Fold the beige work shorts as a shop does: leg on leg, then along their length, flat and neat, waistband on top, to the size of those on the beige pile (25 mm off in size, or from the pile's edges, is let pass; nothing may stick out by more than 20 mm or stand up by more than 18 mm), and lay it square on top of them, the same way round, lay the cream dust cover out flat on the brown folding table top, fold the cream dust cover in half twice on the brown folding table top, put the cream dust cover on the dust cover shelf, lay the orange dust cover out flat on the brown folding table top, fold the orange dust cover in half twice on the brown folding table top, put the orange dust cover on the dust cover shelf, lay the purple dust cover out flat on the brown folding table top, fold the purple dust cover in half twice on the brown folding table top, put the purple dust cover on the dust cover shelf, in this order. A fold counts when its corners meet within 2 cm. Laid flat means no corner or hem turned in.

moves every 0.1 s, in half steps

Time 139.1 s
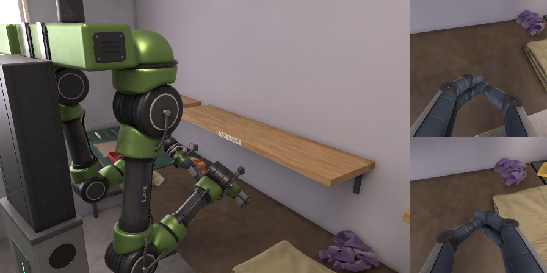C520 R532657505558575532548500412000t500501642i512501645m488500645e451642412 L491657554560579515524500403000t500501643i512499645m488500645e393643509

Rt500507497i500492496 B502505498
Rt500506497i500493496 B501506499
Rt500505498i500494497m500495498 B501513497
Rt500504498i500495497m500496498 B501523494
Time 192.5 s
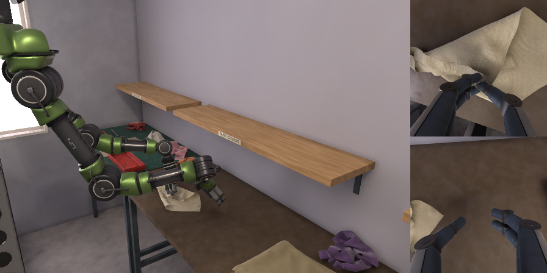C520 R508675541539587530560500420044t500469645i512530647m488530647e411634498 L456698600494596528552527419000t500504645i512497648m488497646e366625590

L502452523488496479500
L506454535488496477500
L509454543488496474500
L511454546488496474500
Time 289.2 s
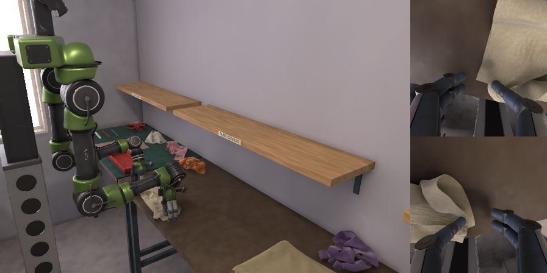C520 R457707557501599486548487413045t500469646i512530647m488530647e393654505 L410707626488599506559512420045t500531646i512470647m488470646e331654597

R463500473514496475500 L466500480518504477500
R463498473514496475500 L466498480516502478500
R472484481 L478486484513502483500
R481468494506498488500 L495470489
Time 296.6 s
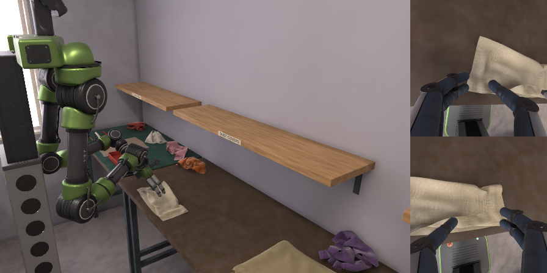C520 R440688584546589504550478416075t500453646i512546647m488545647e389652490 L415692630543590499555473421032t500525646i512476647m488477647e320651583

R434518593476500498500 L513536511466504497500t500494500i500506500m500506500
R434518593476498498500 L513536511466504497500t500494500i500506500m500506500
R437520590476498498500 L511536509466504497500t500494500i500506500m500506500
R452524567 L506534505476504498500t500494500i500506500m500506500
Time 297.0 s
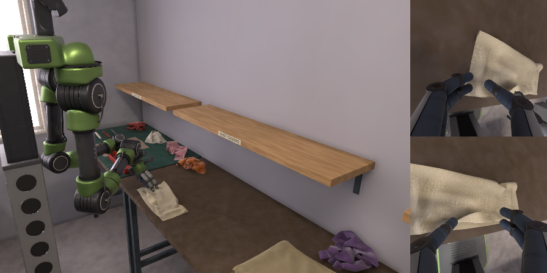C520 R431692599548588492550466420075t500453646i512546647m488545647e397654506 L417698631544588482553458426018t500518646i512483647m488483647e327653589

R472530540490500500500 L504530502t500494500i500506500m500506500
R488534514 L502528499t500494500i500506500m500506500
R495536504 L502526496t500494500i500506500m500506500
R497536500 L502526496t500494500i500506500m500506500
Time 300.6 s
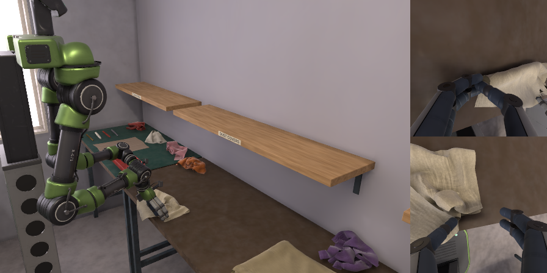C520 R448704555547587489550463422076t500453646i512546647m488545647e375648481 L418708632545586476552453428000t500502643i512498645m488499644e330653592

R528504447
R527504446
R527500448 L500494500
R523478461 L500470500
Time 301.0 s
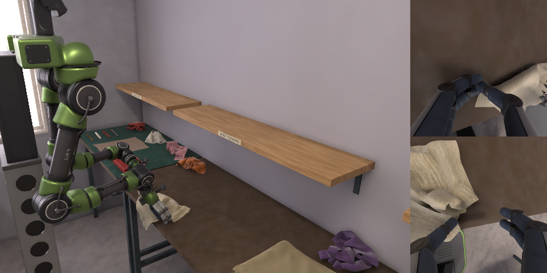C520 R452704547547587489550463422076t500453646i512546647m488545647e369647484 L418708632545586476552453428000t500502643i512498645m488499645e330653592

R518452477499500498500 L498444501
R513440501507500500500 L493434497511498502500
R507444517518500501500 L487438492524496502500
R506452528524500502500 L483444487534494503500
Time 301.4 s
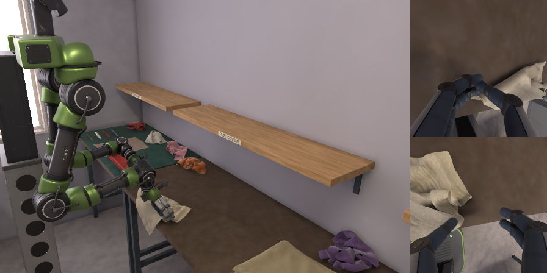C520 R455697546547588492550466421075t500453646i512546647m488545647e367647486 L418700632544588480553457427000t500502643i512498645m488499645e328653590

R503456532530500503500 L482448486540494503500
R503458535530502503500 L482448486541494502500
R503458535531502505500 L481450487542494504500
R504460536530500503500 L481450487541494502500
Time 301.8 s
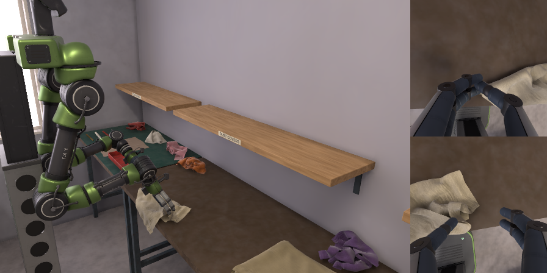C520 R456690551545589505550480416075t500453646i512546647m488545647e366647488 L415692630543590501556475421000t500502643i512498645m488499645e320651583

R504460536532500504500 L481452487541494502500
R504460536531500502500 L482452486541496502500
R505462534530500503500 L483454487541496502500
R503472525521500502500 L487464492530496500500
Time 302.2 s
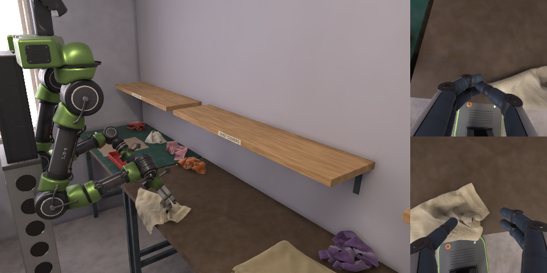C520 R456684557544588520551495414075t500453646i512546647m488545647e366647490 L412685628541588523558494419000t500502643i512498645m488499645e310648580

L492478496
hold
R500498503503500500500 L499496498503500500500
hold
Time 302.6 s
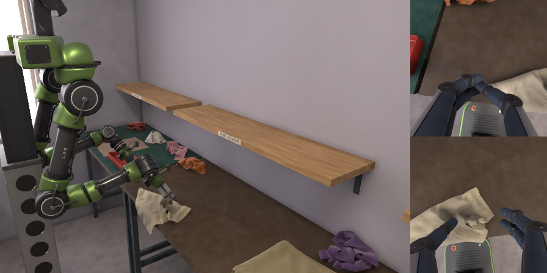C520 R457682559543587525550499414075t500453646i512546647m488545647e366647491 L411682628541586530559500420000t500502643i512498645m488499645e306647580

hold
R499500498 L500500500
B499500500
B491499500
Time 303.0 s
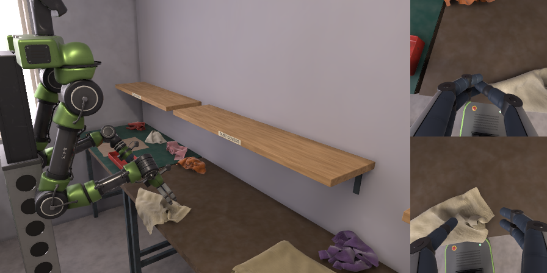C520 R456682559543587525551500414075t500453646i512546647m488545647e366647491 L411682628540587530559500419000t500502643i512498645m488499645e306647580

B476497500
B461496500
B451495500
B448495500
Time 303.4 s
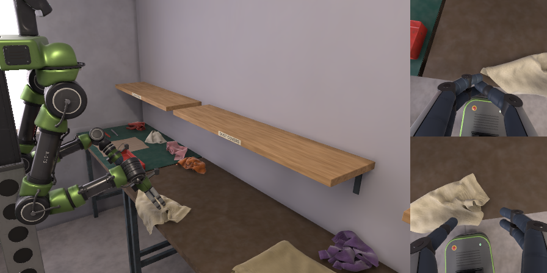C520 R443682548543587525550500414075t500453646i512546647m488545647e354647482 L398682617540586530559500419000t500502643i512498645m488499645e294647571

B452495500
B464496499
B481498499
hold
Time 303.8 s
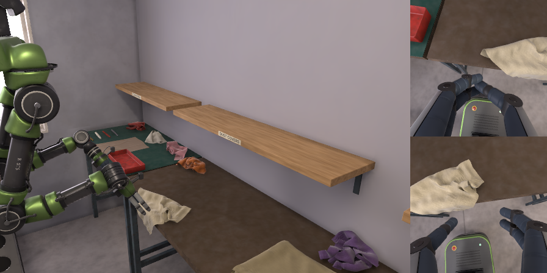C520 R432681539544586525550500414075t500453646i512546647m488545647e342647472 L387681608541586530559500419000t500502643i512498645m488499645e283647561

hold
hold
hold
hold
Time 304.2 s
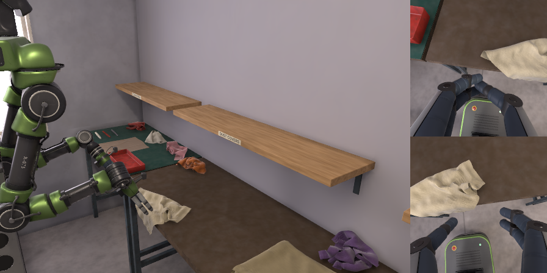C520 R434682540543587525550500414075t500453646i512546647m488545647e342647472 L389682609540587530559500419000t500502643i512498645m488499645e283647562

hold
hold
hold
R500504503502500499500t500499500i500501500m500501500 L504502502
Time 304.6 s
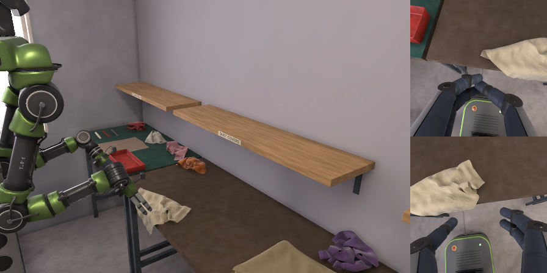C520 R433682540543587525550500414075t500453646i512546647m488545647e342647472 L388682609540586530559500419000t500502643i512498645m488499645e283647561

R491518504507496490500t500493500i500507500m500508500 L510504507497500502500t500488492i500509495m500509495
R480536507516492478500 L518508511496500505500t500506499i500492500m500491500
R474550509522490469500t500494500 L526512516495500506500t500520502i500479502m500475502
R473558510527490466500 L530516518494500509500t500526503i500474502m500470502
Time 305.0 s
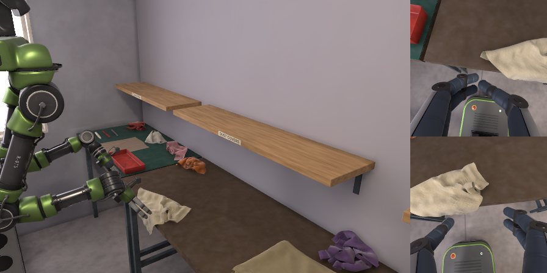C520 R431687542551579534554501416089t500447646i512552647m488552647e337644469 L391683611538588528559500419010t500513643i512487646m488486646e286649564

R473560510526490464500 L534516520494500509500t500526503i500477502m500477502
R473562510527490463500 L534516520494500509500i500485500m500487500
R470562510527490463500 L536516519493500507500i500492500
R470564510527490463500 L536514519491500509500
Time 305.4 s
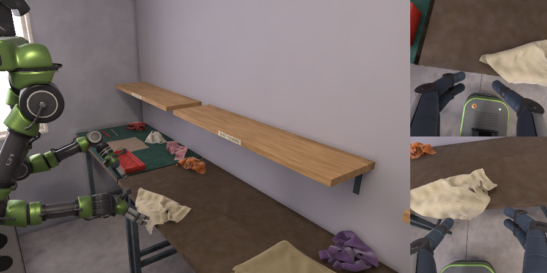C520 R427696544562562548559502419090t500446646i512552647m488553647e329640465 L396686614534591525559500419048t500533645i512468647m488468646e294651568

R470564510526490464500 L536514519491500509500
R471564511526488464500 L534514520494500509500
R474564512525488462500 L534514520494500509500
R475558510526490464500 L534514520494500509500
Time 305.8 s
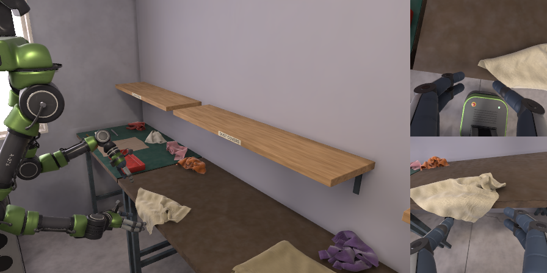C520 R422706546569542559564501424090t500446646i512552647m488553647e329639464 L402689617529593522559500419049t500534645i512467647m488467646e302653573

R482542506518494474500 L525510514
R491522501511496485500
hold
R497502500
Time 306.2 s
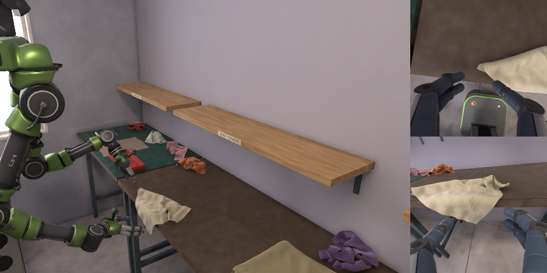C520 R421710547571531563566500425090t500446646i512552647m488553647e332641465 L404690618527594520559500419049t500534645i512467647m488467646e307654576

hold
hold
R503516500502504513500t500503500i500497500m500496500 L500502500500502500500t500496500i500504500m500504500
R506534501504508529500t500511500i500489500m500488500 L503502500498504501500i500503500m500502500
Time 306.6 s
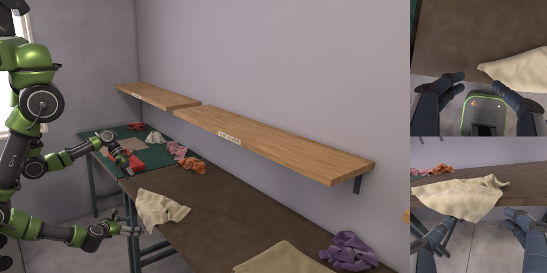C520 R421711547571533563566503425087t500447646i512551647m488551647e332641466 L404690618527594520559500419046t500532645i512469647m488469646e307654576

R507548500505512541500t500511500 L504504502498506501500t500489497i500509498m500508498
R507552500504514546500t500511500i500489500m500488500 L504504502500508503500t500497500i500502500m500502500
R506552501505514548500t500511500i500489500m500489500 L504506502500508503500t500490498i500508499m500508499
R503552500506514550500t500503500i500497500m500497500 L504506502500510503500t500503501i500499501m500499501
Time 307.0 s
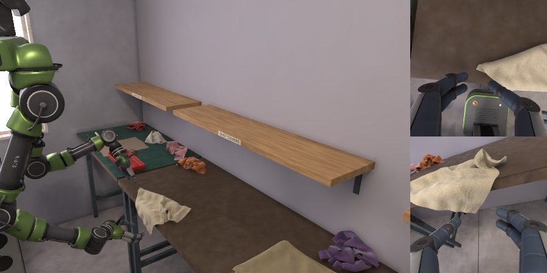C520 R422720547565548559557520420058t500462646i512537647m488537647e335643467 L405691618527595518555500417032t500523644i512475646m488474646e308654577

R501550502508516549500t500512498i500491499m500491499 L504504502t500504501m500499501
R500548500508516549500t500502500i500498500m500498500 L504504502498508501500
R497544500507516547500t500512498i500491499m500491499 L504504502498508501500i500498500
R497542500507516547500t500499500i500499500m500500501 L504504502498510501500
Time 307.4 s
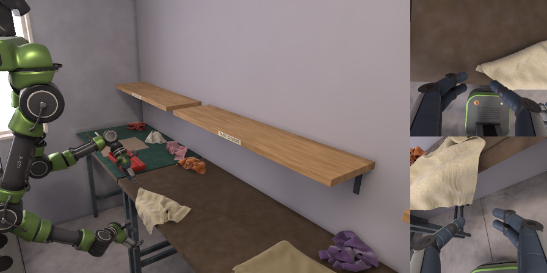C520 R422727547555561556543537417044t500470645i512531646m488531646e339645470 L406692619527595516551500414039t500529645i512473647m488472647e310654578

R496540498507516547500m500501500 L504504502500510503500
R497538500507516547500i500503500 L506504501500508503500
R496534501508516549500t500498501i500502500 L504506499500508503500
R494532499508518549500 L504506499500508503500
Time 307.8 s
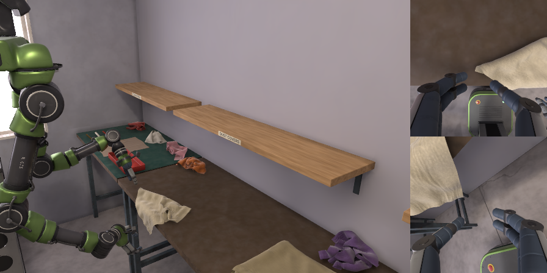C520 R421734547543572555524549416050t500466645i512533646m488533647e342647472 L407693619526595515547501412040t500529645i512472646m488472647e312654580

R496530501510518547500 L504506502498508501500
R494528499508518546500 L504504502500510500500
R493524500508518546500 L504504502498510501500
R496522501508518546500 L504504499500510503500
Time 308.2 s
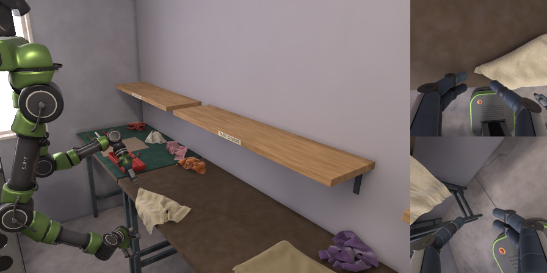C520 R420738547529578555502557418050t500466646i512533646m488533647e344648475 L408693619526596513543500410040t500529645i512472646m488472647e314654581

R496518501511520546500 L506504501500508503500
R496516501511520546500 L506504501500508503500
R494514502513520545500 L504504502500508503500
R497510502512520543500 L504504502498508501500
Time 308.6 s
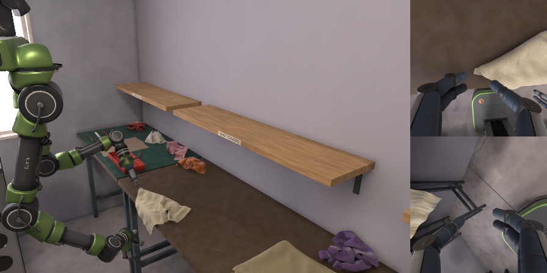C520 R419741548515580558479560422050t500466646i512533646m488533647e347649477 L409694620525596512539501408040t500529645i512472646m488472647e316654582

R497508502512520543500 L504504502498508501500
R498504501512520543500 L503504500498508501500
R501502502514522544500 L503504500500508503500
R501500502514522544500 L503504500501508502500
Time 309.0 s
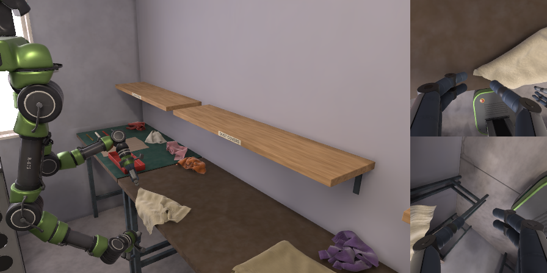C520 R419742548503578562456557430050t500466646i512533646m488533647e349650479 L409695620525596510535500406040t500529645i512472646m488472647e318654583

R501498502514522544500 L506504501501510502500
R504494502516522543500 L504504499500510503500
R506492501516522543500 L503504500500510503500
R510490500518522541500 L504504502498508501500
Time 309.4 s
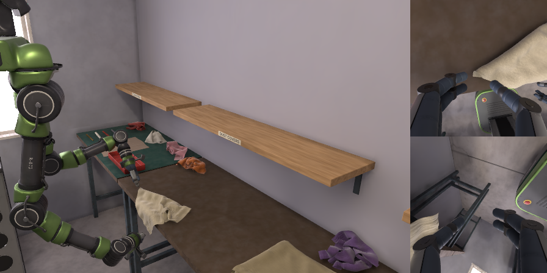C520 R419741549493572569436550442050t500466646i512533646m488533647e351651481 L410696620524597508530501404040t500529645i512472646m488472647e320654585

R510488500518522541500 L504504502498508501500
R512486499518524541500 L504504502498508501500
R513484498518524541500 L503504500500508503500
R516484495519524540500 L504504499500508503500
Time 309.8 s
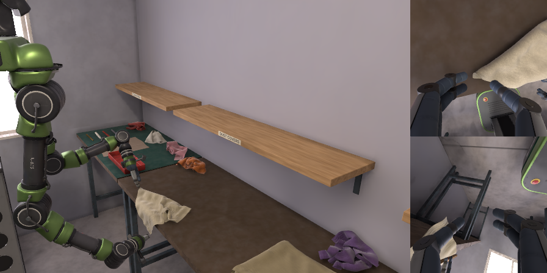C520 R421739549487562577419538455050t500466646i512533646m488533647e353652483 L411697620524597507525501403040t500529645i512472646m488472647e322653586

R519482496521524539500 L504504499500508503500
R521480495521524539500 L506504501500510503500
R523478494521524539500 L504504502498510501500
R526476491523524538500 L504504502498510501500
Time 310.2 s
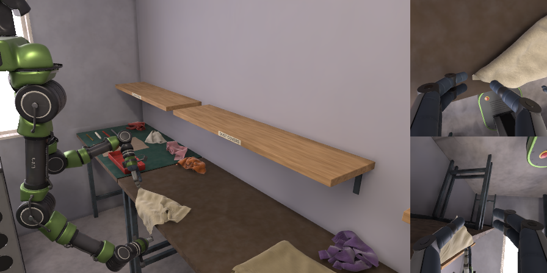C520 R425736548485550585408524470050t500466646i512533646m488533647e355652485 L412698621523597505520500402040t500529645i512472646m488472647e324653587

R527474490521526536500 L504504502498508501500
R529474486523526535500 L504504502500508503500
R531472485523526535500 L506504501501508502500
R534474485525524534500 L504504499501508502500
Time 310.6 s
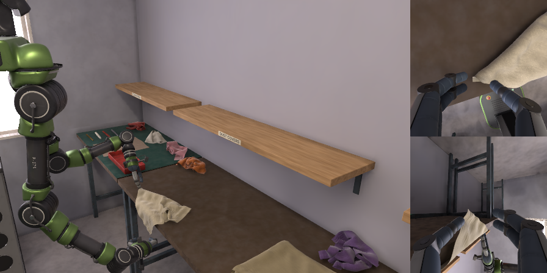C520 R430731546489536593401508486050t500466646i512533646m488533647e357652486 L413699621522597504516500401040t500529645i512472646m488472647e326653589

R532480499519510526500 L503506500500508503500
R528490514513496515500 L503504500498508501500
R526496528509486506500 L504504502498508501500
R522500534507482503500 L504504502498508501500
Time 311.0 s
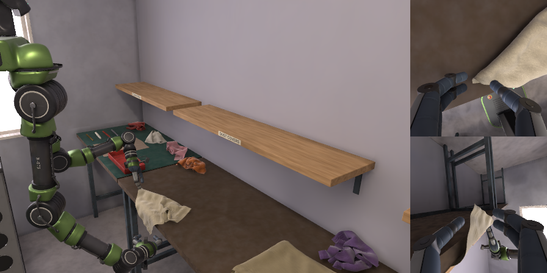C520 R434730549486527595401500485050t500466646i512533646m488533647e362653487 L414700621521598502512500401040t500529645i512472646m488472647e327652590

R516500525506486501500
R508498514503490500500
L499500498500502500500
hold
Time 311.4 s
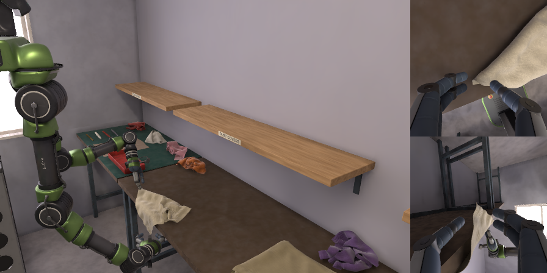C520 R436730551480526595402500480050t500466646i512533646m488533647e369654487 L414700621521598502510500400040t500529645i512472646m488472647e328652590

hold
hold
R498504511 L498506501
R498508524 L498514501
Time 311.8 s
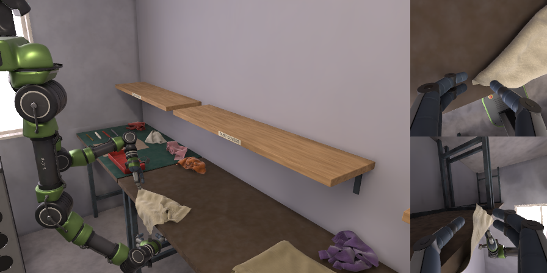C520 R436730552480526595402500480050t500466646i512533646m488533647e369654487 L414700621521598502509500400040t500529645i512472646m488472647e329652591

R495512534 L498520501
R494514536 L497522500
R494514539 L497522500
R494514539 L499522498
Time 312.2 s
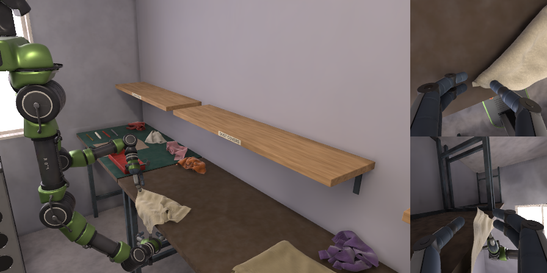C520 R435732558480526595402500480050t500466646i512533646m488533647e372654487 L414704621521598502509500400040t500529645i512472646m488472647e328652590

R494514539 L500522500
R494514536 L500520500
R494510526 L498514501
L497508500
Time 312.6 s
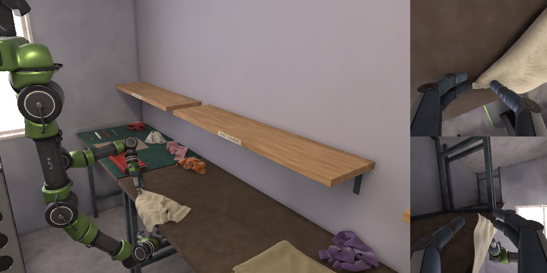C520 R434734563480526595402500480050t500466646i512533646m488533647e375654488 L414707622521598502509500400040t500529645i512472646m488472647e329652591

hold
hold
L499500498
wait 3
R499496498 Lm500499500
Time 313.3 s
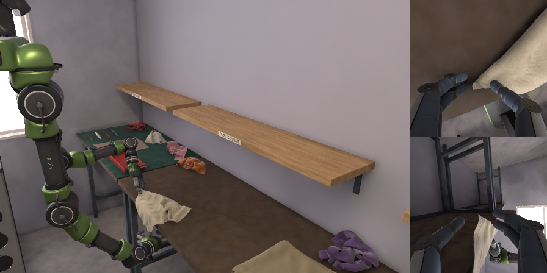C520 R434734564480526595402500480050t500466646i512533646m488533647e375654489 L414707622521598502510500400040t500529645i512472646m488472647e328652590

hold
hold
hold
hold
Rt500505500i500495500m500495500 Lt500495500i500505500m500505500
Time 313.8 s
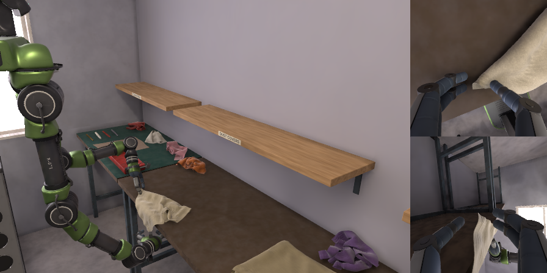C520 R434734563480526595402500480050t500466646i512533646m488533647e375654488 L414707621521598502510500400040t500529645i512472646m488472646e328652590

hold
Rt500506500i500495500m500495500 Lt500495500
Rt500506500i500495500m500495500 Lt500495500i500505500m500505500
Rt500506500i500495500m500495500 Lt500495500i500505500m500505500
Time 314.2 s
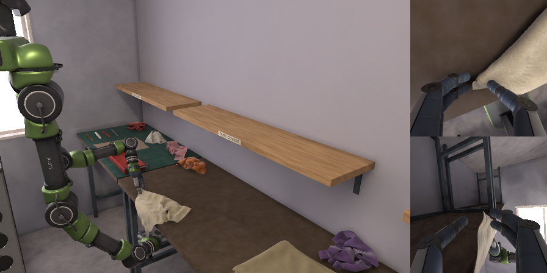C520 R434734564480526595402500480038t500473646i512527646m488528647e375654488 L414707622521598502509500400029t500523645i512477646m488477646e329652591

Rt500506500i500495500m500495500 Lt500495500i500505500
Rt500506500i500495500m500495500 Lt500495500i500505500m500505500
Rt500506500i500495500m500495500 Lt500495500i500505500m500505500
Rt500506500i500495500m500495500 Lt500495500i500505500
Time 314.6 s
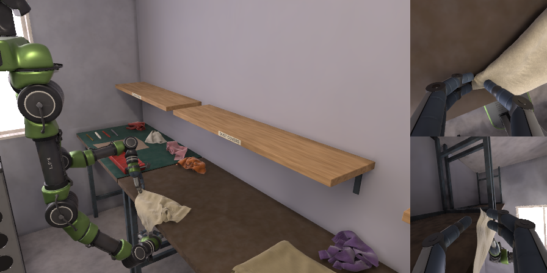C520 R434734563480526595402500480025t500480646i512522646m488522647e375654488 L414707622521598502509500400017t500517645i512483646m488482646e329652591

Rt500506500i500495500m500495500 Lt500495500i500505500m500505500
Rt500506500i500495500m500495500 Lt500495500i500505500m500505500
Rt500506500i500495500m500495500 Lt500495500i500505500
Rt500506500i500495500m500495500 Lt500495500i500505500m500505500
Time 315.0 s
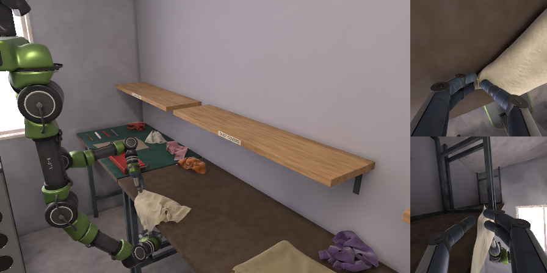C520 R434734563480526595402500480012t500487646i512516646m488516647e375654488 L414707622521598502509500400006t500511646i512489647m488487647e329652591

Rt500506500i500495500m500495500 Lt500495500i500505500m500505500
Rt500506500i500495500m500495500 Lt500495500i500505500m500505500
Rt500506500i500495500m500495500 Lt500494500i500506500m500505500
Rt500506500i500495500m500495500 Lt500498499i500507499m500506499
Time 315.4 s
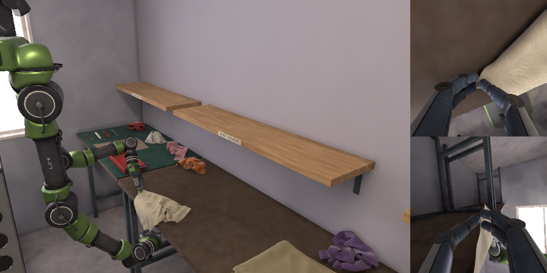C520 R434734563480526595402500480000t500494646i512510647m488510647e375654488 L414707622521598502509500400002t500509647i512491648m488489647e329652591

Ri500495500m500495500 Li500509498m500507499
Ri500495500m500495500 Lm500507499
Ri500495500m500494499 Lt500496498i500504498m500502499
Ri500494500m500493499 Lt500487494i500510495m500508496
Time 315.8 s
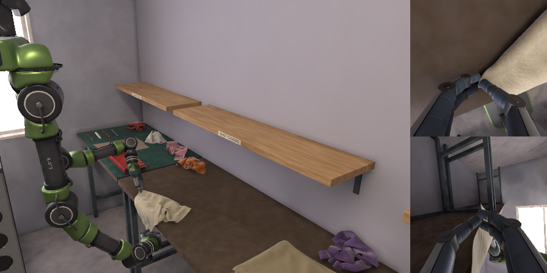C520 R434734563480526595402500480000t500496647i512506647m488507648e375654488 L414707622521598502509500400000t500510647i512494648m488493647e329652591

Rt500507497i500496498m500495498 Lt500478489i500517491m500514493
Rt500516491i500489494m500488494 Lt500473484i500522488m500519490
Rt500524485i500483490m500481490 Lt500477487m500515492
Rt500525484i500481490m500479489 Lm500513493
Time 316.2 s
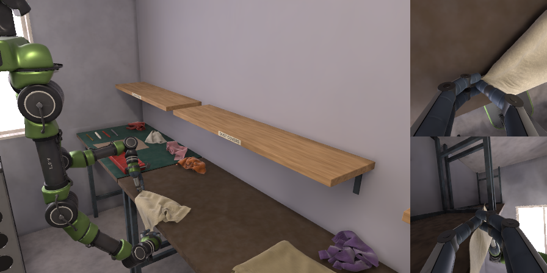C520 R434734564480526595402500480000t500498645i512503646m488505647e375654488 L414707622521598501509500400000t500503643i512495647m488499644e329652591

Lt500480488
Ri500483491
R495496496 L499494498
R485486489 L500482497
R473476480 L500470497
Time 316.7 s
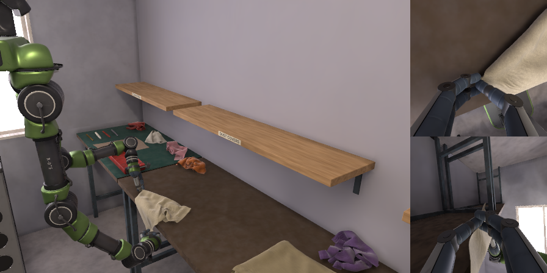C520 R434734563480526595402500480000t500499645i512502646m488505647e374654488 L414707621521598501509500400000t500503643i512495647m488499644e328652590

R464470474 L502462496
R460468472 L501458494
R460468472 L501456494
R465470476 L502462496
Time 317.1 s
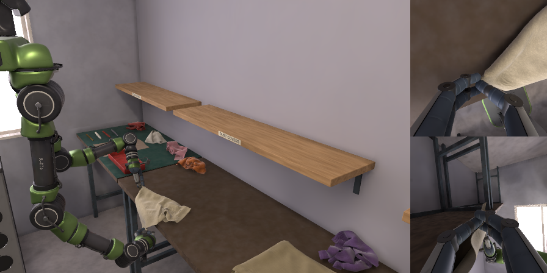C520 R428729559480526595402500480000t500499645i512502646m488505647e363653485 L414701621521598502509500400000t500503643i512495647m488499644e329652590

R477478482 L502474499
hold
hold
hold
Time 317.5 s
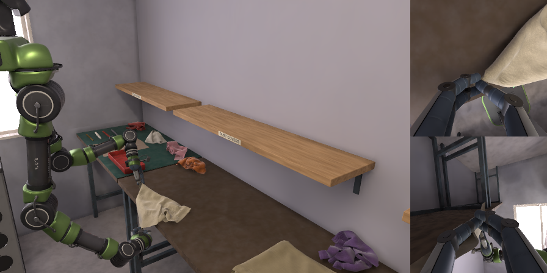C520 R425726557480526595402500480000t500499645i512502646m488505647e358653484 L415698621521598502509500400000t500503643i512495647m488499644e329652591

hold
hold
hold
L496498498
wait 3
